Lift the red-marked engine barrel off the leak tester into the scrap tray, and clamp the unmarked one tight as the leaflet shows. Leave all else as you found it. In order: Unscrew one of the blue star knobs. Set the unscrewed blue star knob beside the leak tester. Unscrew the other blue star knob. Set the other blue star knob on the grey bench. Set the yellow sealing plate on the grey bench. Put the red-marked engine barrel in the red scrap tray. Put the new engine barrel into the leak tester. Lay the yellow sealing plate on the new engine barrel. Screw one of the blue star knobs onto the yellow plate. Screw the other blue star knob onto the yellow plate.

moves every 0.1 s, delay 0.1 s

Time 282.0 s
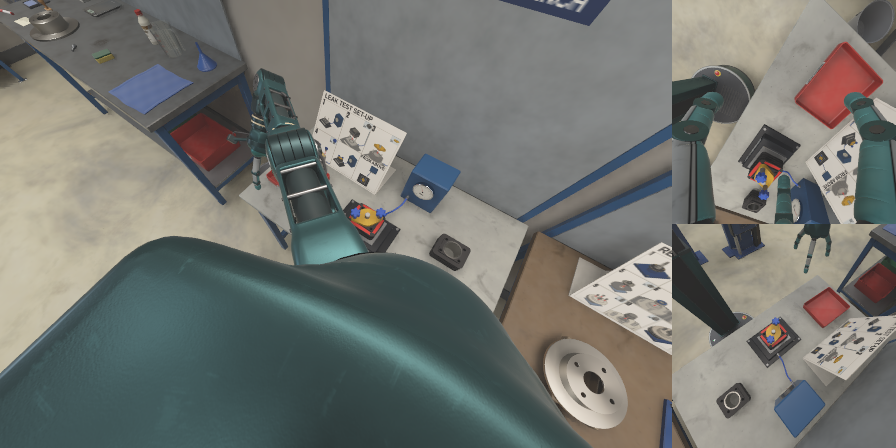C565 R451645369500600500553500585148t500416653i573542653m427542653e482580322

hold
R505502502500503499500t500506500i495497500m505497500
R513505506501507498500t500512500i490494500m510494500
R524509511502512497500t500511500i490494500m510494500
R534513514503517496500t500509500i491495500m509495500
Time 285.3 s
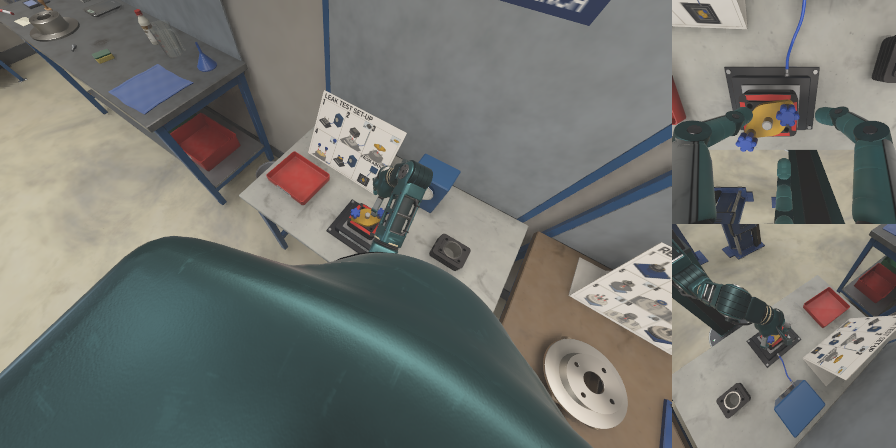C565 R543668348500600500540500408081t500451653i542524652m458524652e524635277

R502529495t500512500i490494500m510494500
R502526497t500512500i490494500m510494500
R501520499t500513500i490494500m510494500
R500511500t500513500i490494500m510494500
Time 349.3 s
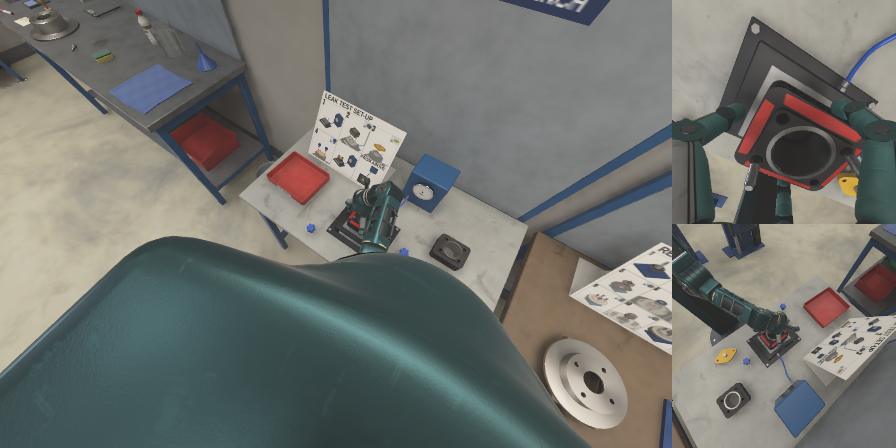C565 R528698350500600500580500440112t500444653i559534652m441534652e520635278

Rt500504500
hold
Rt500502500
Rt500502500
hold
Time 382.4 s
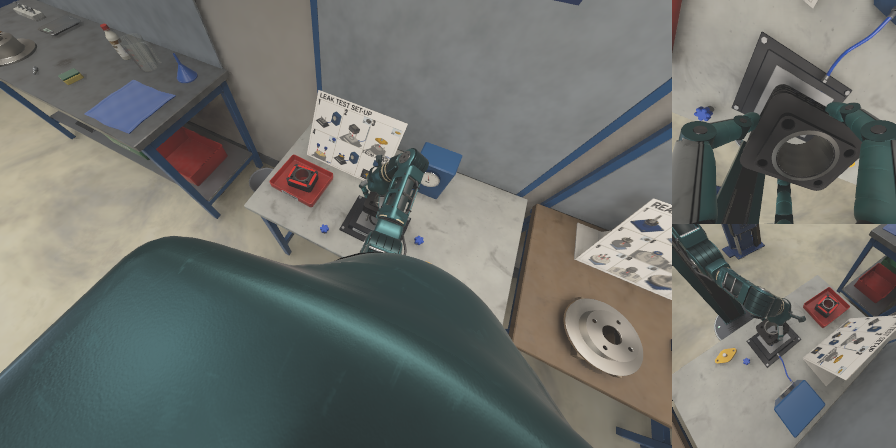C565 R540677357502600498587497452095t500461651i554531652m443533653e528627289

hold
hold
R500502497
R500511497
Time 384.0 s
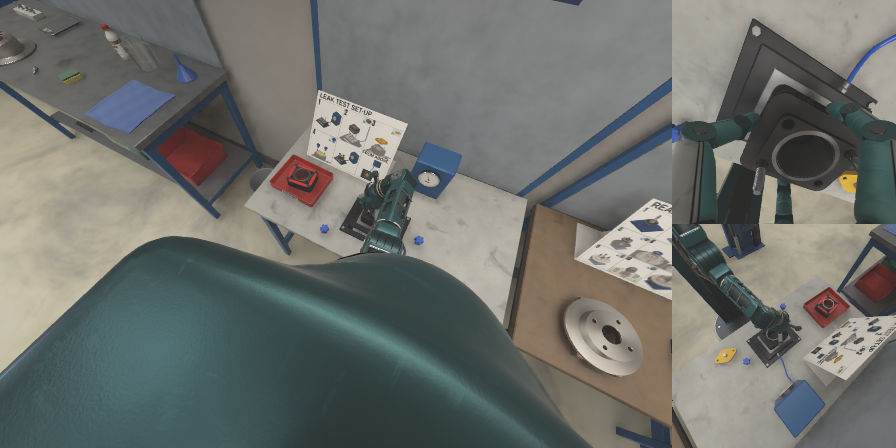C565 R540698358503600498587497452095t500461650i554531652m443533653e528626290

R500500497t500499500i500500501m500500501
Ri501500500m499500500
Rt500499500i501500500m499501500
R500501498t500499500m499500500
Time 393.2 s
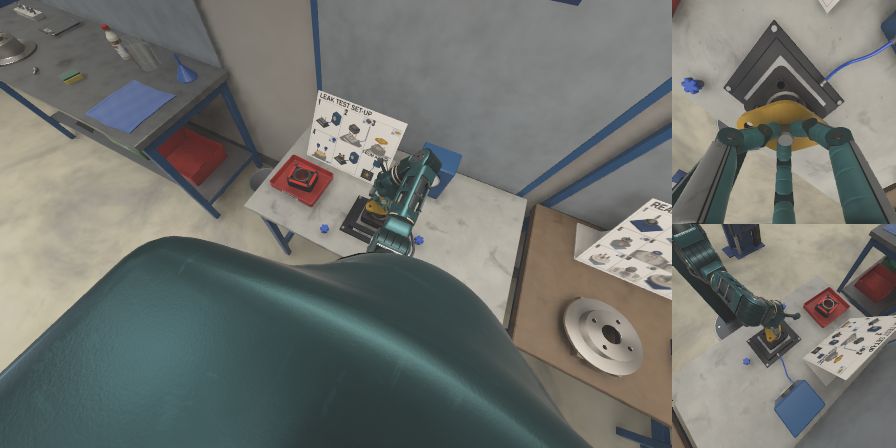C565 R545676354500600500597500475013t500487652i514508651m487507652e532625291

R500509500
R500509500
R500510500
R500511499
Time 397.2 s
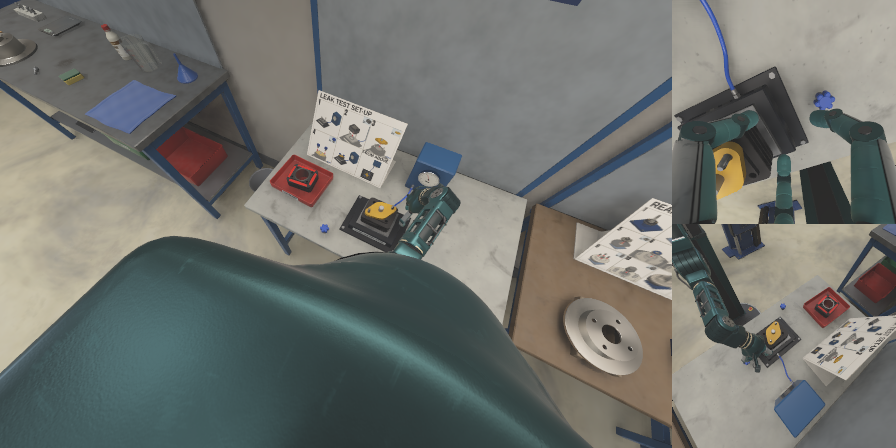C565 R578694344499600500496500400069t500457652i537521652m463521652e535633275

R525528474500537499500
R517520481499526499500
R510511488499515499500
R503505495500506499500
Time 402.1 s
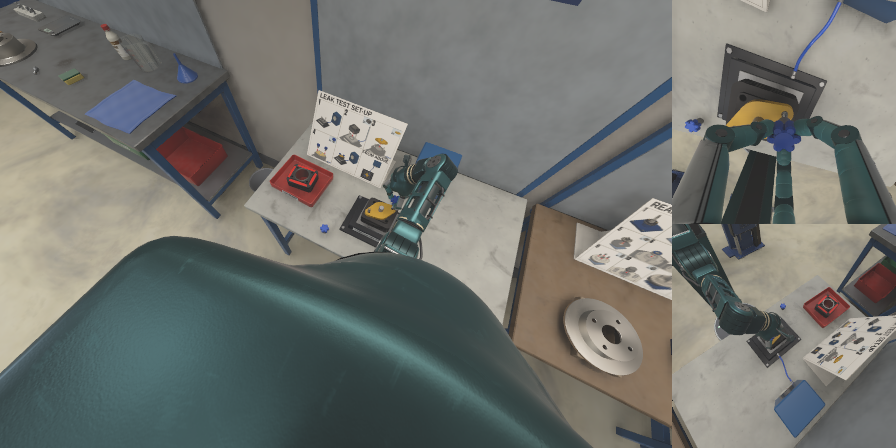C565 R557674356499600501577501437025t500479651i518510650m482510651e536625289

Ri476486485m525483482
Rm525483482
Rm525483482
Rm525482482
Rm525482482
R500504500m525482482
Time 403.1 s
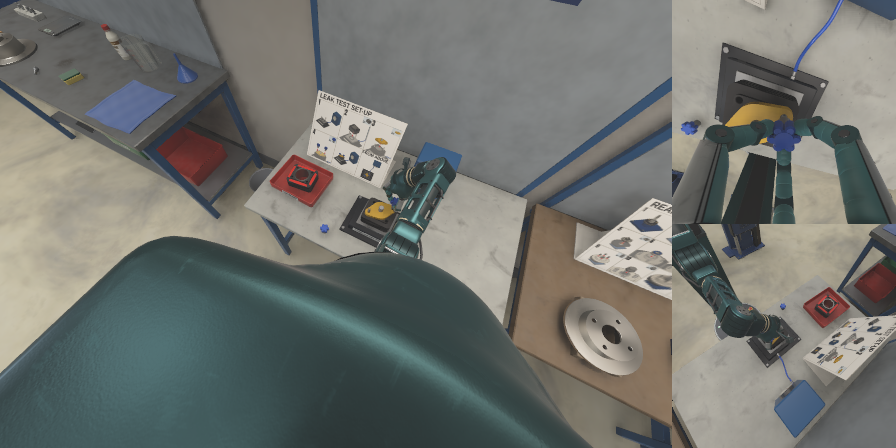C565 R557679356500600501577501436025t500479651i518510650m482510651e536625288

R500510499m525482482
Rm525482482
R500502499500502500500t500524487i473483482m528480479
R500502499500512500500t500527484i470481478m532478475
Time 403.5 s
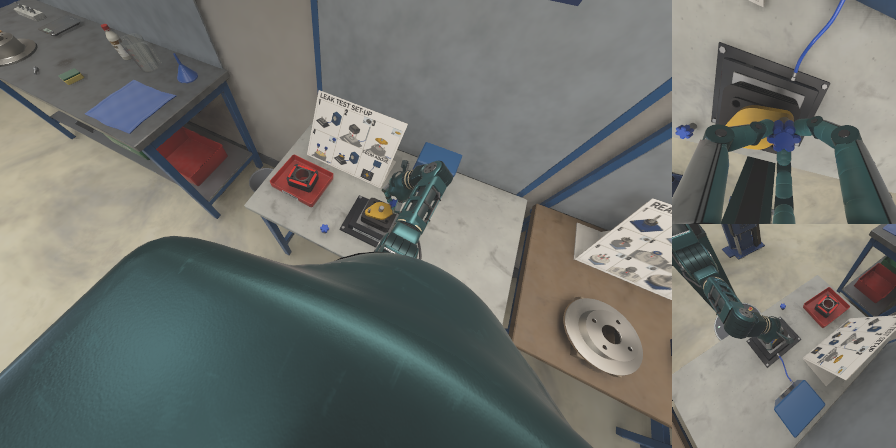C565 R557681356500600501577501436025t500479651i518510650m482510651e536625288

R500501499500524501500t500530482i467480474m535477471
R501501499500534501500i467480474m534477471
R500501499500540500500i467480474m534477471
R500501498500542500500i467480475m534477471
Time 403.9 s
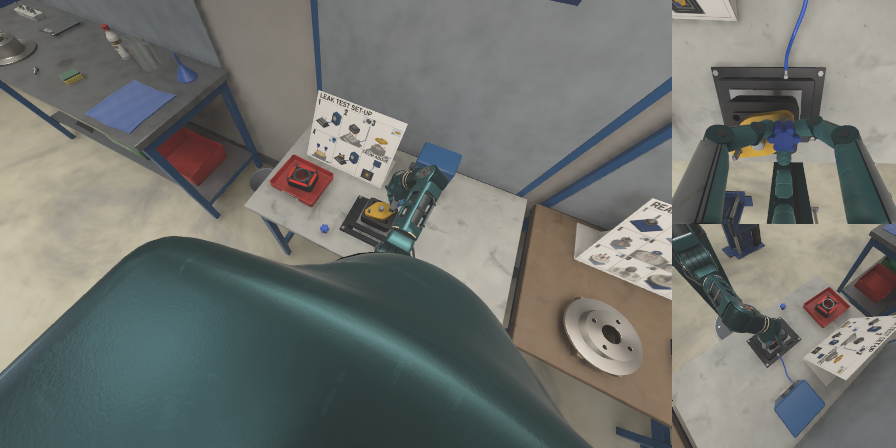C565 R557681357500600501539501408025t500480651i518510650m482510651e531630283

R500501499500541501500i467480475m534477471
R500501499500535501500i467480475m534477471
R500501499500527500500i467480475m534476471
R500499499500516499500i467480475m534476471
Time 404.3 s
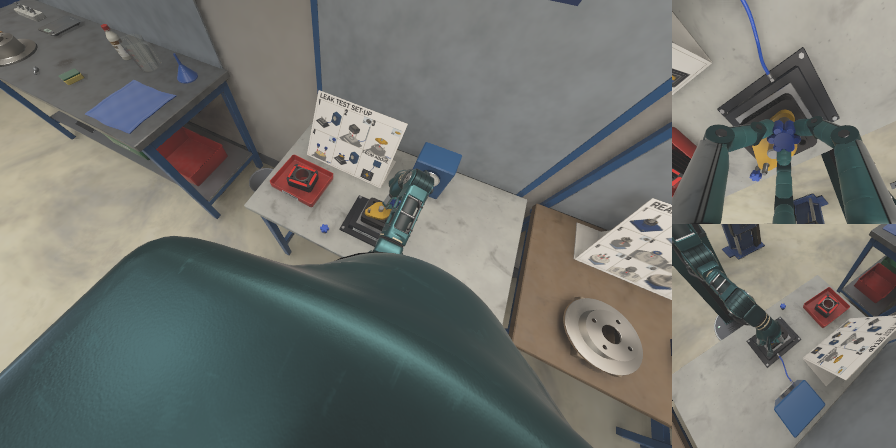C565 R557681357499600502488501401024t500480651i518510650m482510651e526633280

R500496499i467480475m534476471
Ri467480475m534476471
Ri467480475m534476471
Ri467480475m534476471
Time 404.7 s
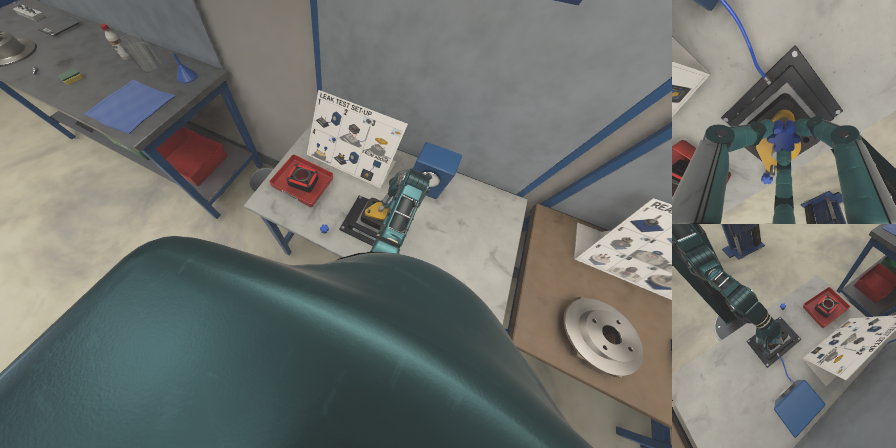C565 R557681356500600501483501401025t500479651i518510650m482510651e525634279

Ri467480475m534476471
Ri467480475m534476471
Ri467480475m534476471
Rt500523487i474484483m527481480
R500497498499500500500t500508497i490494496m510493495
R500497497t500499500i500500501m500500501
R500497497499500500500t500499500i501500500m499500500
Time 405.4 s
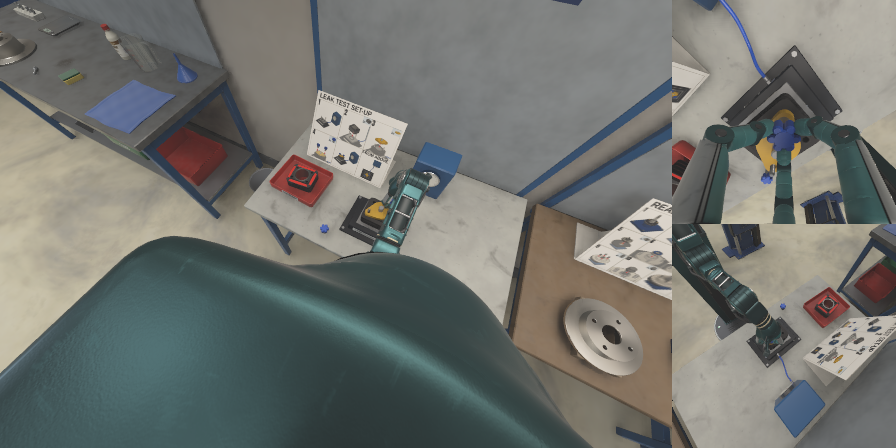C565 R557681356500600500483500401027t500478651i519511651m481511652e526633279

Rt500499499i501501499m499501499
Rt500499499i501501499m499501499
Rt500497500i504503500m495503500
Rt500495500i506503501m494504501
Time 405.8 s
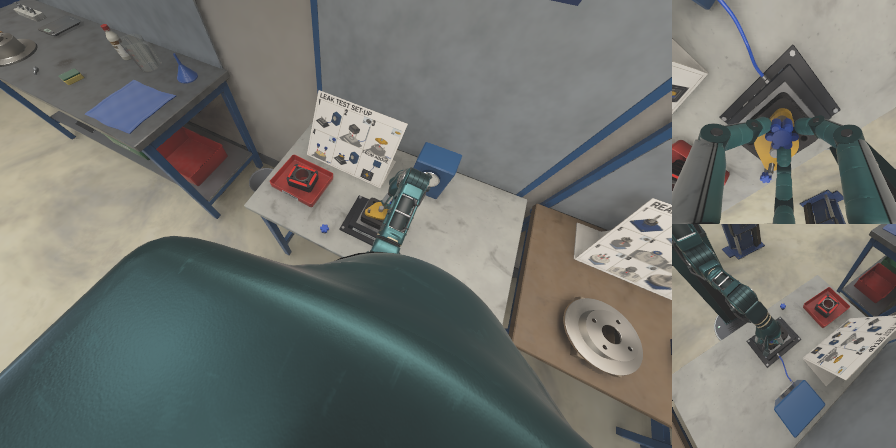C565 R557680356500600500483500401034t500473652i521512651m478512651e526633280

R500500498t500494500
R499500495t500496501i503502501
R503500491t500499501i502501501
R514500490500498500500
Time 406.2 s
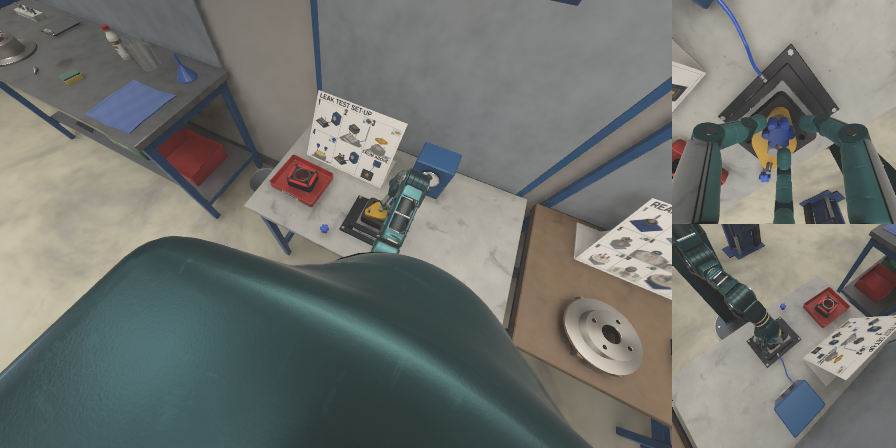C565 R557680354500600500483500401046t500467653i526515652m474515652e525634278

R519501494500496500500
R507501508500495500500t500504499
R493500521500495500500
R488499528500496500500t500501500
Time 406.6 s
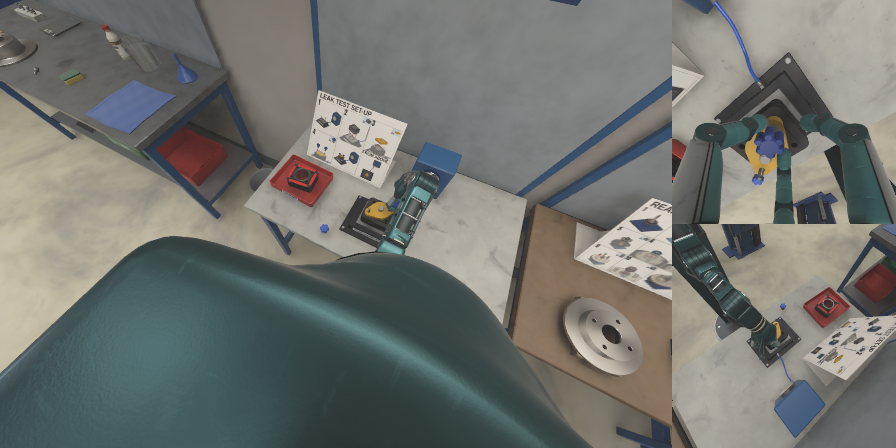C565 R560680357500600500490500400046t500469652i526515652m472516653e527632282

R488499524500496500500t500499500
R488500503500496499500t500499500
R488501482500496500500
R485500473500496500500
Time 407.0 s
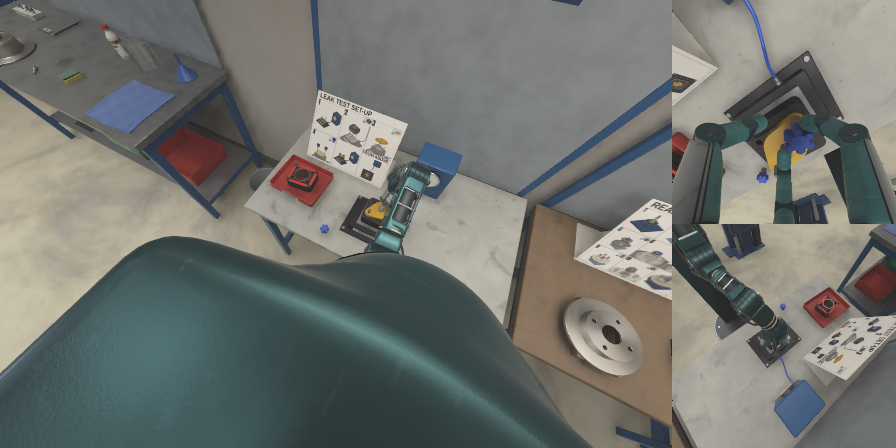C565 R555680358501600500497500400047t500469652i528516653m473516652e526632281

R487500476500496501500
R504500489500496501500
R522500500500496500500
R532501502500496500500
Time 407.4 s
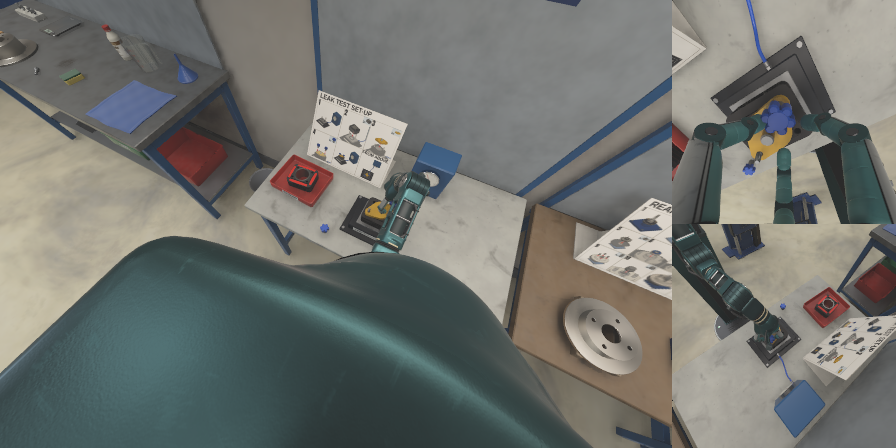C565 R556680354500600500503500400048t500465653i527516653m473516652e527634279

R529501502500496500500t500504499
R509500509500496500500t500505499
R489499517500496500500
R482499524500496499500t500500501
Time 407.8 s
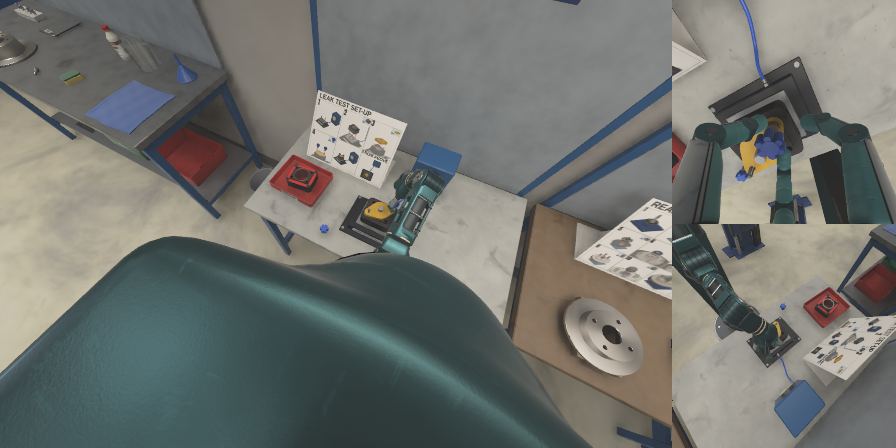C565 R559681357499600500510500400046t500470652i527516653m472516653e529631283

R483499522500496499500t500499500
R488499502500496500500t500499500
R492501480500496500500
R491501470500496500500
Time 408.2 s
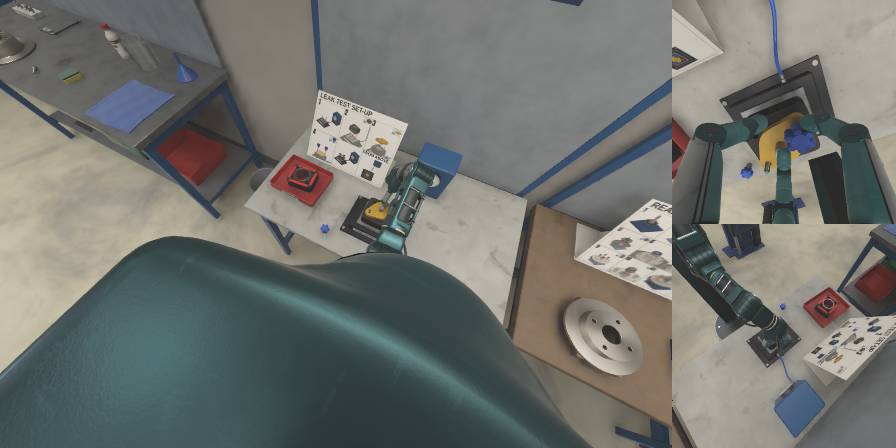C565 R555680357501600500516500401047t500469652i528516653m473516652e528632281

R492500473500496501500
R506499489500496501500
R521500504500496500500
R530501509500496500500
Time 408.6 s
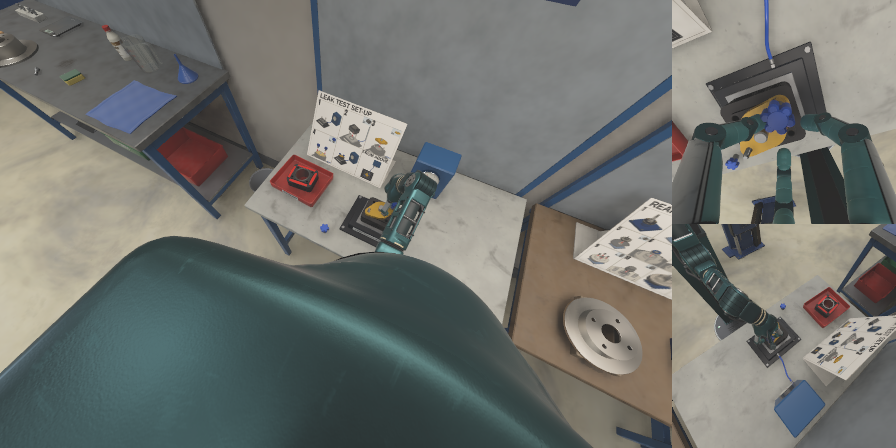C565 R557680354500600500523500403048t500466653i527516653m473516652e530633280

R529501508500496500500
R508500510500496500500t500504499
R486499514500496500500
R477499519500496499500
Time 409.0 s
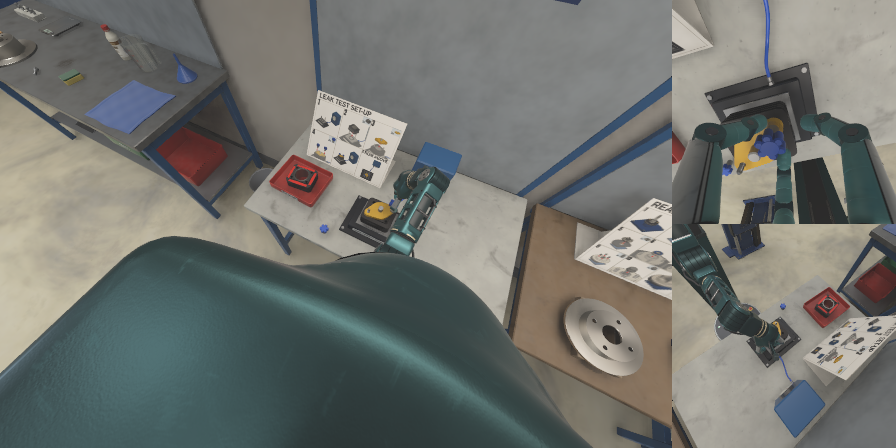C565 R559681358500600500530500404047t500469652i527516653m472516653e530629285

R478499518500496499500
R487500500500496500500t500500501
R496501479500496501500
R497501469500496501500t500499500
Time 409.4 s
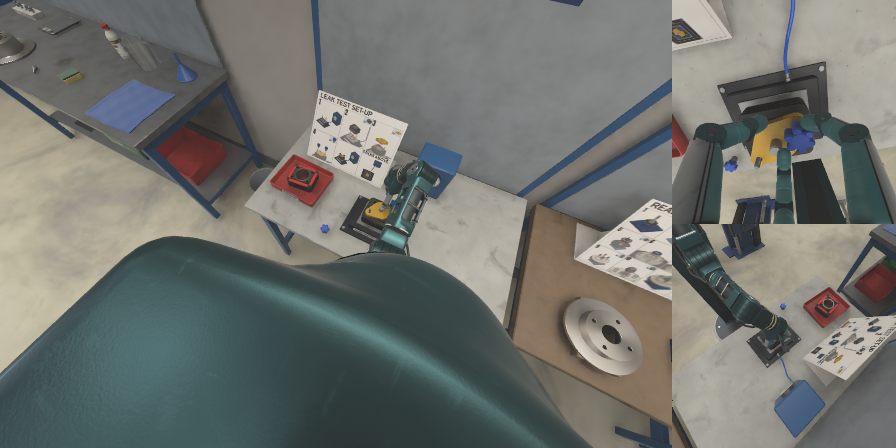C565 R555680357501600500536500407047t500469653i529517653m473516652e530631282

R497501471500496501500
R507500490500496500500
R520500509500496500500
R528501515499496500500t500501500
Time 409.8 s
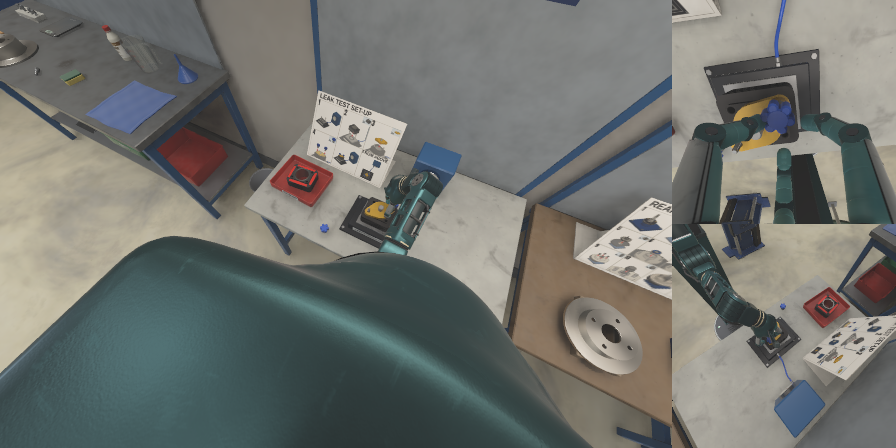C565 R557681354500600500542501409048t500466653i527516653m473516652e532632282

R527501514499497499500
R506500511500497500500t500504499
R484499511501496500500
R474498514501495500500
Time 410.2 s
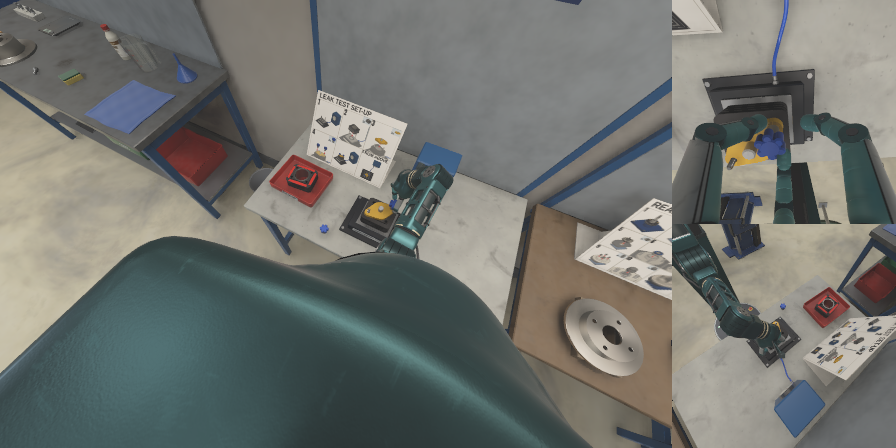C565 R559681358500600500547500412047t500469652i527516653m472516653e532627286

R475498513500496500500
R487500498500496499500
R500502480500496500500
R502502468500496501500
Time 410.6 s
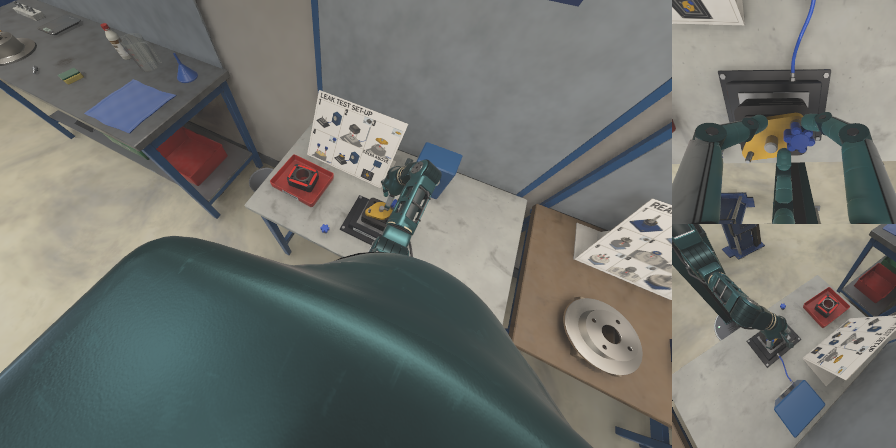C565 R555680357501600500553500415047t500469652i529517653m473516652e532629284

R502501471500496501500
R509499491500496500500
R518499512499496500500
R525501520499496500500
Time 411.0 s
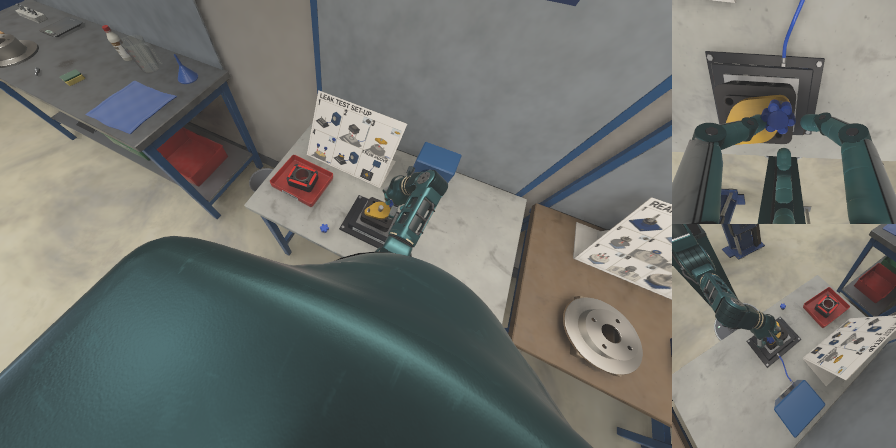C565 R558681354500600500559500419047t500467653i527516653m473516652e534629285

R524501519500496499500
R504501512500496500500
R482499508500496500500
R471498508500496500500
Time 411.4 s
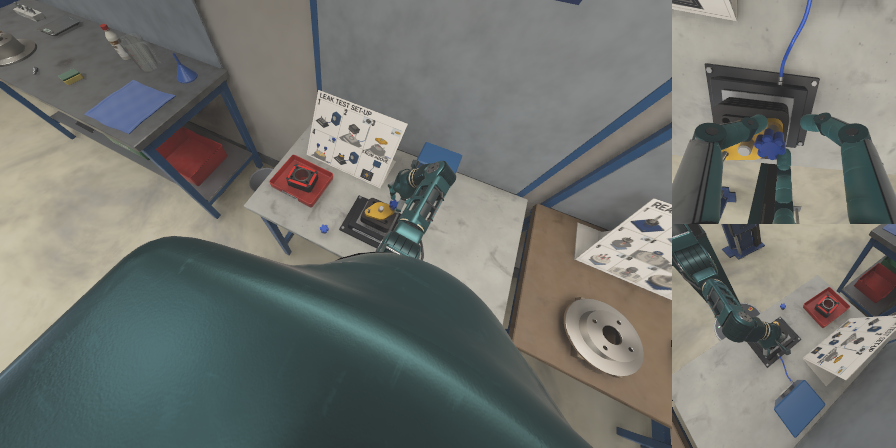C565 R559681358500600499564499423047t500469652i527516653m472516653e534625289

R472498508501496500500
R488500495501496500500
R504502479500496500500
R509502469499496501500
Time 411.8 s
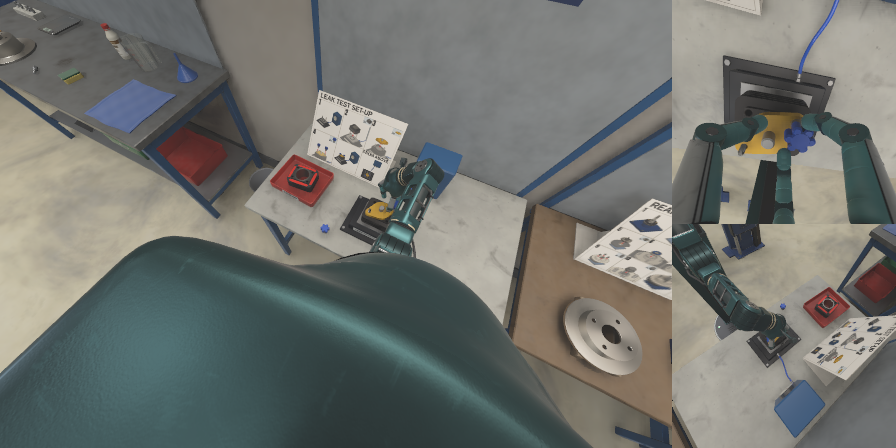C565 R555681356501600501569500427047t500469652i529517653m473516652e534628285

R508501472499496501500
R511500494500496500500i497498499
R515499516500496500500
R520500524499496500500i499500500
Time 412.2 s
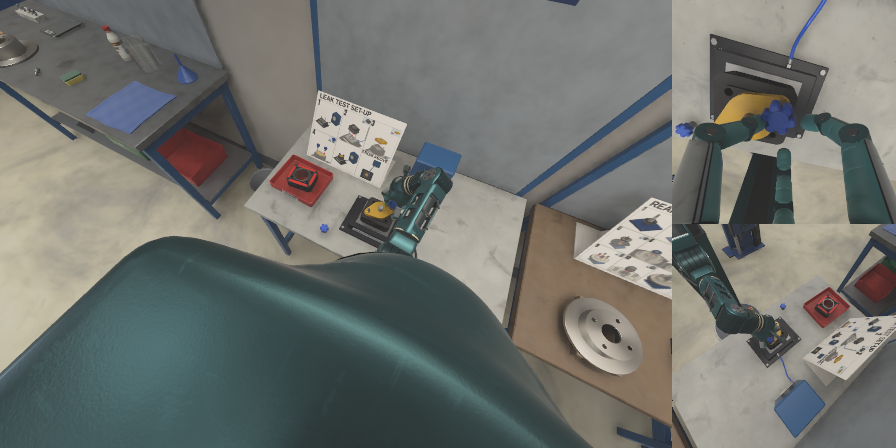C565 R558681354499600500574501432047t500467653i527515652m473516652e536627288

R520500523500496499500
R502500512500496500500i501500500
R481499504500496500500
R470499503501496499500
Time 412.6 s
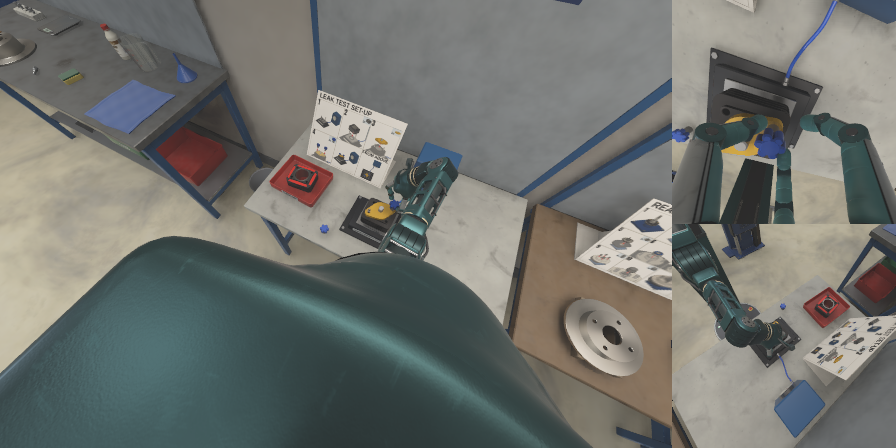C565 R558681359500600499578500437046t500469652i527516652m472516653e537622291

R471499502501496500500
R489500493500496500500
R508501481500496500500
R515502472499496501500i498499500
